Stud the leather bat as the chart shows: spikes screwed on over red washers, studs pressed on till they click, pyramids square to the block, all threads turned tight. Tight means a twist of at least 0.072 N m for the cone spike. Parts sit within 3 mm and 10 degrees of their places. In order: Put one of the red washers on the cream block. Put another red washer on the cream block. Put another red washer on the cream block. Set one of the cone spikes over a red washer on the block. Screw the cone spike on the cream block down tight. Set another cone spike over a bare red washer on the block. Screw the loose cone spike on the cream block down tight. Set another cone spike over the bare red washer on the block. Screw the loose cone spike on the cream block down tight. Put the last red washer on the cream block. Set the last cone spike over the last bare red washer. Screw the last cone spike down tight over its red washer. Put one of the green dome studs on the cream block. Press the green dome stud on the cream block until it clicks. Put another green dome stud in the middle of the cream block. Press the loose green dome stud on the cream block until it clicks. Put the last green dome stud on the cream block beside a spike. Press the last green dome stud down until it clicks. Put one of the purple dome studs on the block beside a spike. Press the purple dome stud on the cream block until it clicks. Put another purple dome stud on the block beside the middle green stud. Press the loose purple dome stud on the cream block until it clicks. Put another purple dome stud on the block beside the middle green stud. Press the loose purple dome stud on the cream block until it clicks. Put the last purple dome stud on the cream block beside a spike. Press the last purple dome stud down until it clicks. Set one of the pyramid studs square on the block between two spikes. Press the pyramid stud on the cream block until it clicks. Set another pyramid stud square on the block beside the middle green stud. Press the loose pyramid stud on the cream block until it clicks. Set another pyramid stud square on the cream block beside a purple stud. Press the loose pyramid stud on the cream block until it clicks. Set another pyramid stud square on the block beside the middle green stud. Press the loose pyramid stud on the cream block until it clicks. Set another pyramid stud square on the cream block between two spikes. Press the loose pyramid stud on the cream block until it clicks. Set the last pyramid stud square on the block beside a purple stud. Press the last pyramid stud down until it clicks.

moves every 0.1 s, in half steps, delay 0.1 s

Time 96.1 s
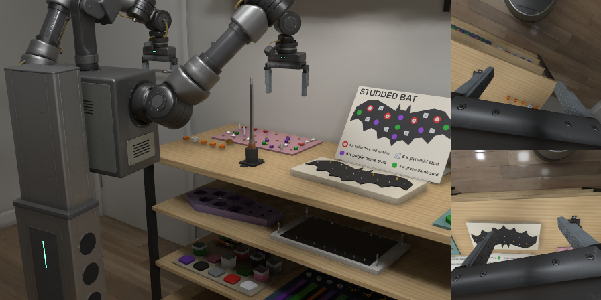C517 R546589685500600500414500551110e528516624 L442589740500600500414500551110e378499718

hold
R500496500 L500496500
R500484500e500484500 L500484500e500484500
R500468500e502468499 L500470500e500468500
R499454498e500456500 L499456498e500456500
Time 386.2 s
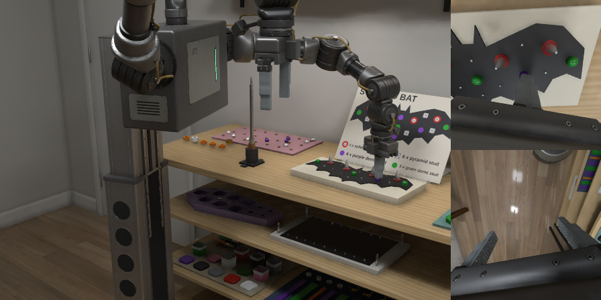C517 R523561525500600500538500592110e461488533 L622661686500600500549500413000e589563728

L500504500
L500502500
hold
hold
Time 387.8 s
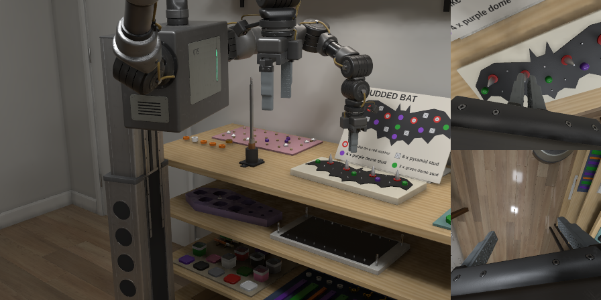C517 R524561524500600500538500592110e461488534 L605648724501600500513500401008e575552770

L454500600499528502500
L454502600502528501500
L457500599502526501500
L457500599500526500504
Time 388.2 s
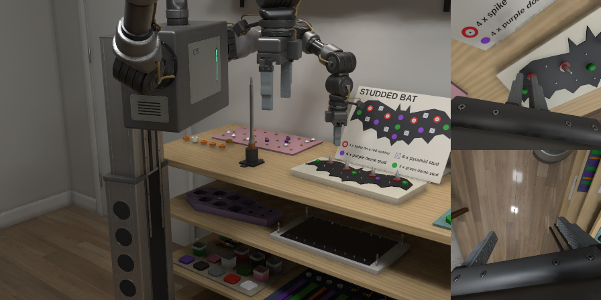C517 R524561525500600500538500592110e461488534 L595648748500600500491500400016e561553787

L454500600500528500500
L454500600500528500500
L455500598500528500500
L454500600500528500504
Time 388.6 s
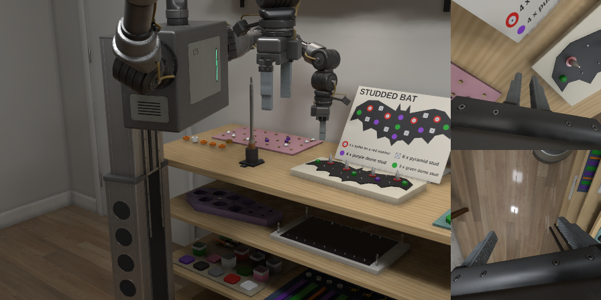C517 R524561525500600500538500592110e461488534 L585648769500600499470499405020e543556801

L454500600502528501500
L454500600502528501500
L456502596500528500500
L454502600500530500505e425494526
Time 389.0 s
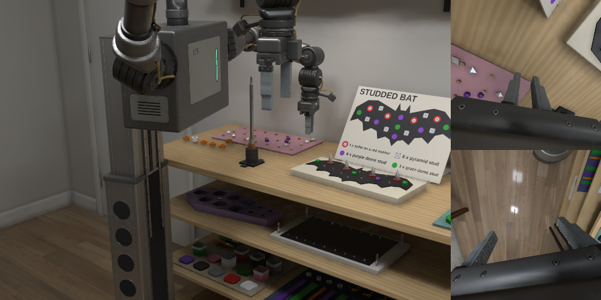C517 R524561525500600500538500592110e461488533 L575648790500600499451499413025e525558809

L454500600500530500500e438484521
L454498600502528501500e444482517
L457500599501528498500
L458508595500528500503
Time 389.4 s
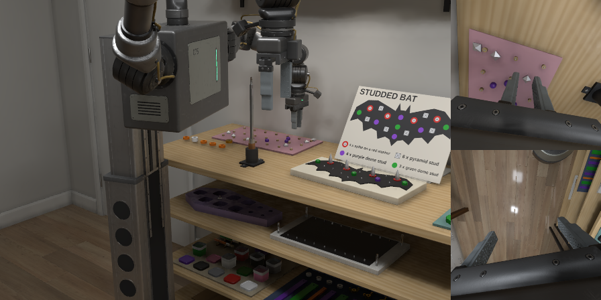C517 R524561524500600500538500592110e461488534 L566648811500600499434500425028e512555813

L465526579502522501500
L475544557502516501500
L489544528
L496532509
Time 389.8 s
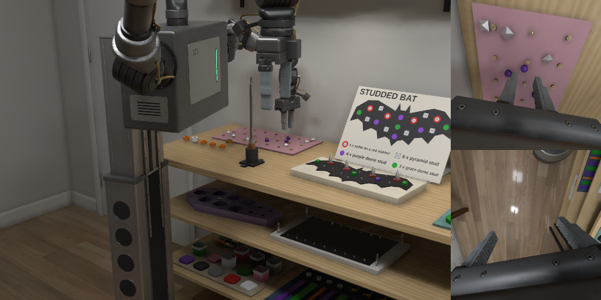C517 R523561525500600500538500592110e461488534 L562656821499600500427499432028e510554813

L498518499501500498500
hold
hold
hold
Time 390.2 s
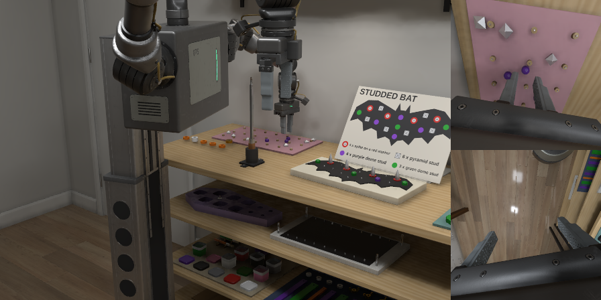C517 R523561524500600500538500592110e461488534 L561658821500600500427500432028e511555813

L502506501
L502516501
L500526500e512510498
L500532500e514512497
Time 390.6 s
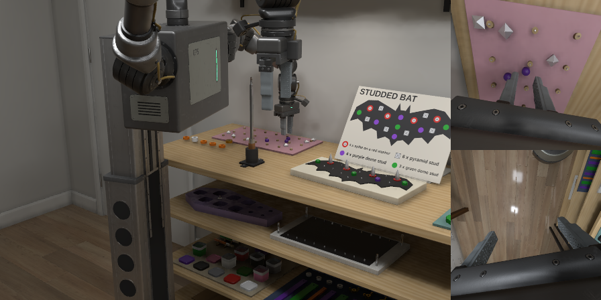C517 R524561525500600500538500592110e461488534 L561662821500600500427500432028e512556813

L502532501e517508496
L500528500e516508498
L500520500
L498512499
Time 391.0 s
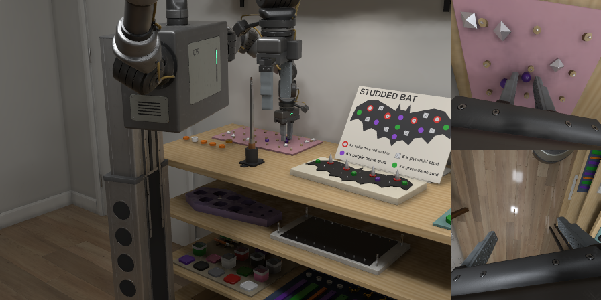C517 R524561525500600500538500592110e461488534 L562667821500600500427500432028e515557812

L498506499
hold
hold
L500500500500500500472
hold
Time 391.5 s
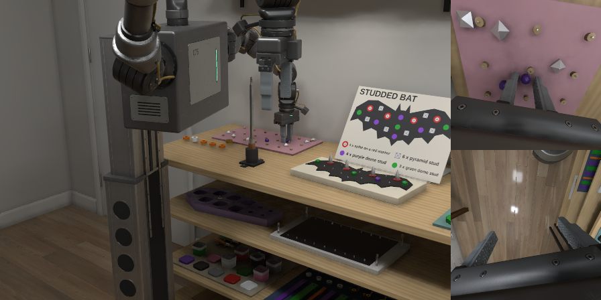C517 R524561525500600500538500592110e461488534 L561668821500600500427500432028e516558812

hold
L500498500
hold
hold
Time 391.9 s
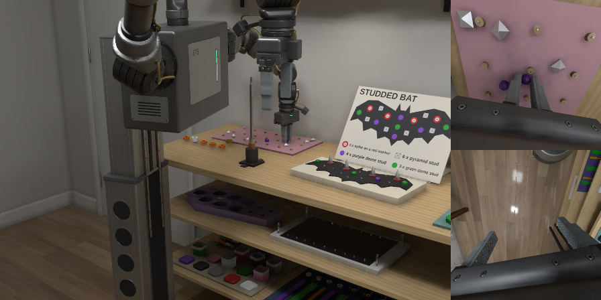C517 R524561525500600500538500592110e461488534 L561668821500600500427500432017e516557812

hold
L500486500
L500470500
L498446499
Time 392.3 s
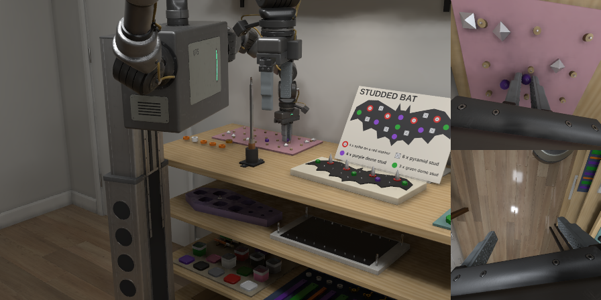C517 R524561525500600500538500592110e461488534 L561664821500600500427500432017e514557812

L500430494
L507424471e474490507
L516432442e488496504
L527458416e512500498
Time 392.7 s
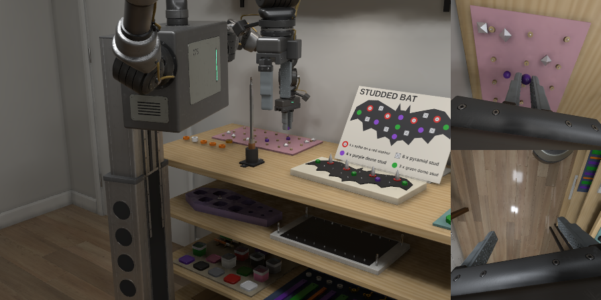C517 R523561525500600500538500592110e461488534 L563650815501600500427501432017e508554814

L531486400e535504494
L535500395e549508491
L534500393
L531500394
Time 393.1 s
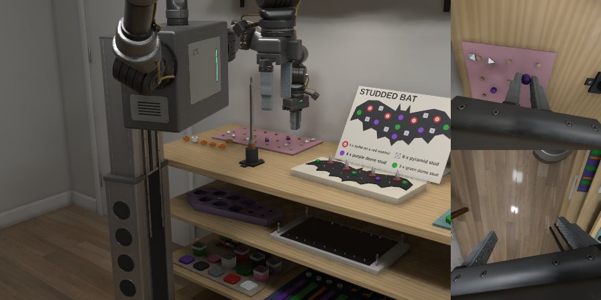C517 R524561525500600500538500592110e461488534 L570648794500600500427500432017e517555812

L530500396
L530500396
L530498396
L533500395
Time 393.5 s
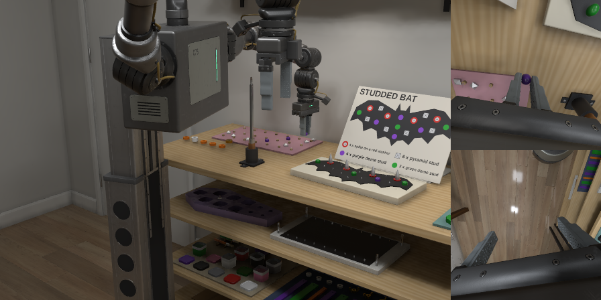C517 R524561525500600500538500592110e461488534 L577648769500600500427500432017e533556806

L533500395
L531500394
L531498394e590500441
L530498396
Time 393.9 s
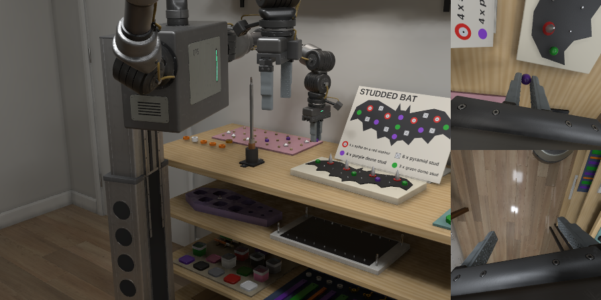C517 R524561525500600500538500592110e461488534 L584648747500600500427500432017e552557795

L531498398
L530502396
L533500395e577498414
L532500397e573488408
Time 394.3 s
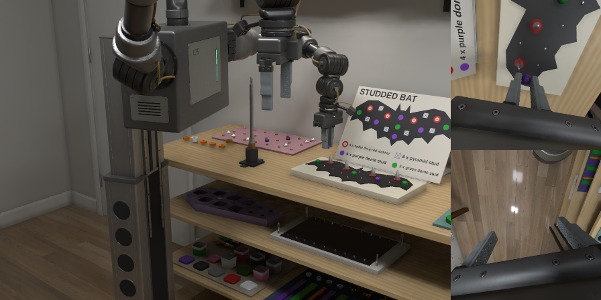C517 R524561525500600500538500592110e461488534 L590648727500600500427500432017e569558779

L532498397e564488407
L530498396
L529502400e551496404
L524514411e543492407
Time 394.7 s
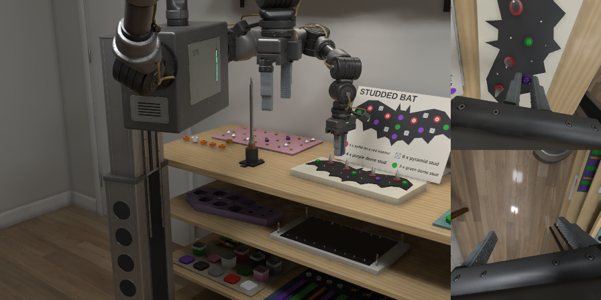C517 R524561524500600500538500592110e461488534 L597649703500600500427500432017e581556759

L521526431e530500424
L513530460e515514456
L504528484
L501518498
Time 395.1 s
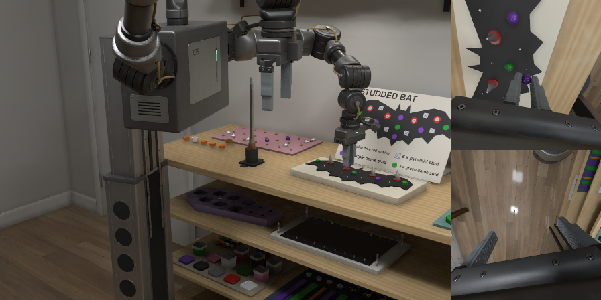C517 R524561524500600500538500592110e461488534 L599654695500600500427500432017e585558747

hold
hold
L498500499
hold
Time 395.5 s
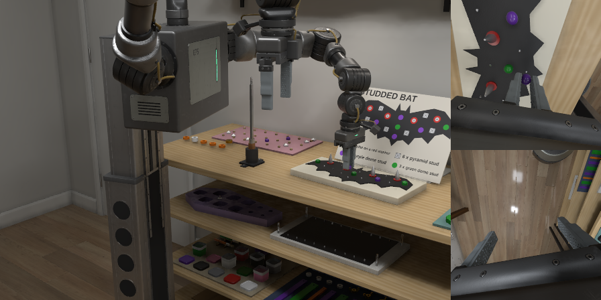C517 R524561525500600500538500592110e461488534 L599655695500600500427500432017e585558747

hold
L499508502
L497518501
L498526499
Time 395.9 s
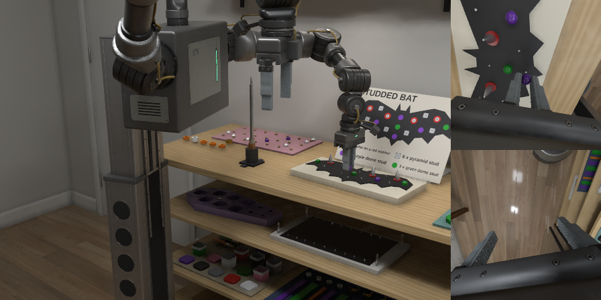C517 R524561525500600500538500592110e461488534 L599658695500600500427500432017e585559747

L500530500
L501524498
L500518500
L500512500
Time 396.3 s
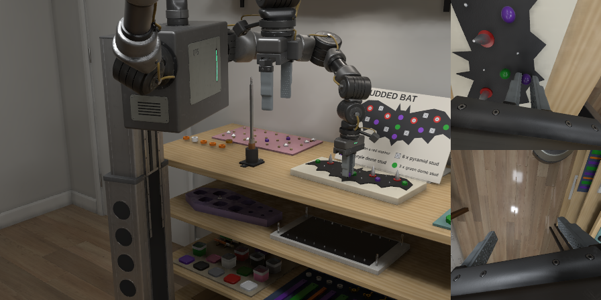C517 R524561524500600500538500592110e461488534 L599662695500600500427500432017e585563746

L500508500
L500504500
hold
hold
L500502500500500500510
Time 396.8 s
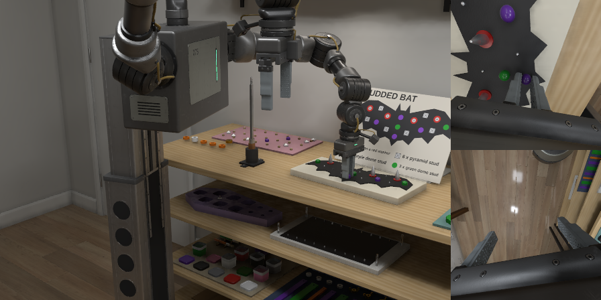C517 R523561524500600500538500592110e461488534 L599663695500600500427500432017e585563746

L500500500500500500507
L500490500
L500482500
L496482499
L493486495
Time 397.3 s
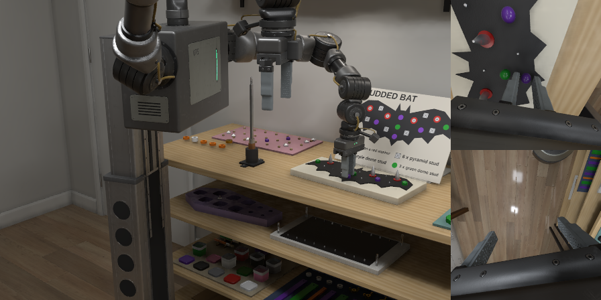C517 R524561524500600500538500592110e461488534 L599660695500600500427500432024e585562747

hold
hold
L500500500
L500500500500500500476
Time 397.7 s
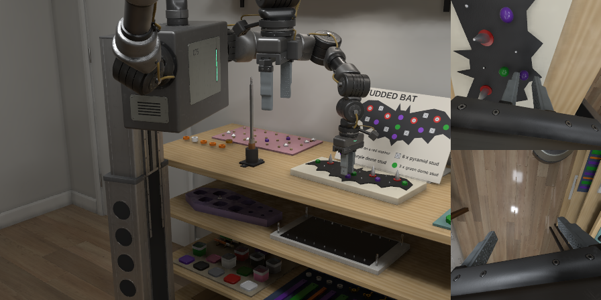C517 R524561524500600500538500592110e461488534 L599660695500600500427500432024e585561746

hold
hold
hold
hold
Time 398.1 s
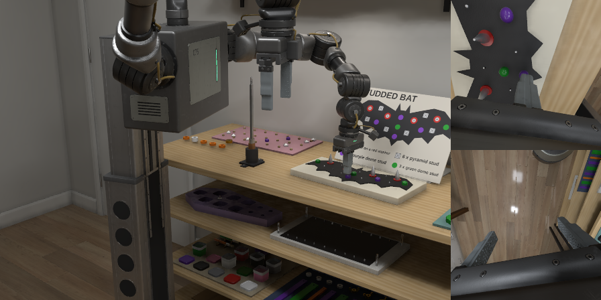C517 R524561524500600500538500592110e461488534 L599659695500600500427500432000e585561746

hold
L500502500
L500506500
L500508500
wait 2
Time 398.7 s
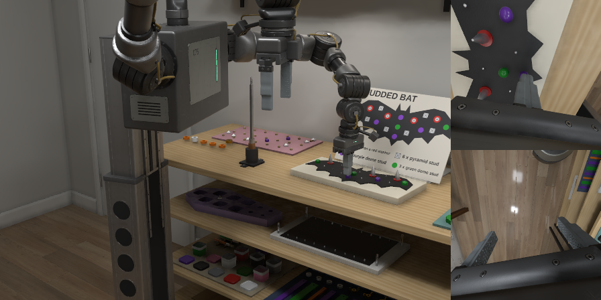C517 R523561524500600500538500592110e461488534 L599660695500600500427500432000e585562746

hold
L499508502
L499512502
L499516502
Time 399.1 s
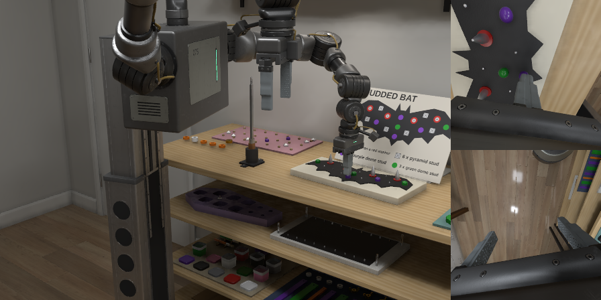C517 R523561524500600500538500592110e461488534 L599660695501600500427500432000e585562746

L499518502
hold
hold
L500510500
L500504500
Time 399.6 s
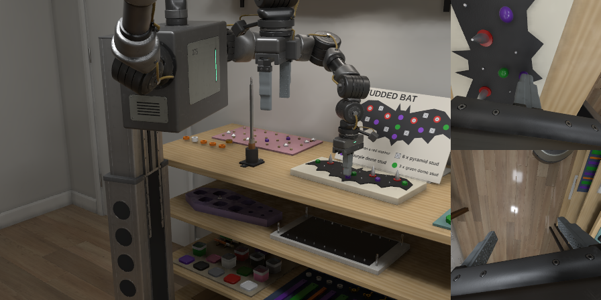C517 R523561524500600500538500592110e461488534 L599661695501600500427501432000e585562746

hold
L500502500
hold
hold
L500488500
